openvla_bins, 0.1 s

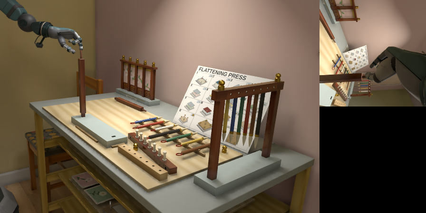R -354 -244 1276, 59 76 -27, 78 -46 42, 10, tips 15 29 124, 15 64 126, 6 44 74. Base. Camera 462, 5 -96 -28

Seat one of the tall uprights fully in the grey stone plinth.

130 123 124 146 135 142 26 128 128 128 128 128 128 128 128 128 128 128 128
